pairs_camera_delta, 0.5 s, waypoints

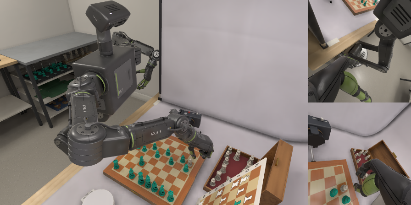R 181 214 787, 3 84 55, 98 -13 15, 23, tips 15 28 124, 24 65 126, 6 65 125, -10 40 66, -22 39 59. L -126 -156 1339, -86 36 36, -25 -92 31, 96, tips 15 12 123, 21 -106 124, 4 -106 125, -13 -107 122, -28 -104 102. Base. Camera 1453, -1 -84 -55

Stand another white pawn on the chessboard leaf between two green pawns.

R: position x=+152 y=+39 z=-42 rotation rx=+0.6 ry=+25.1 rz=+16.3 grip=+1 thumb thumb_x=+0 thumb_y=+0 thumb_z=+0 index index_x=+0 index_y=+1 index_z=+0 middle middle_x=+0 middle_y=+0 middle_z=+0 ring ring_x=+0 ring_y=+0 ring_z=+0 little little_x=+0 little_y=+0 little_z=+0 | L: position x=+1 y=+0 z=+0 rotation rx=+0.0 ry=-0.1 rz=+0.1 | base forward=+0 left=+0 turn_left=+0.0
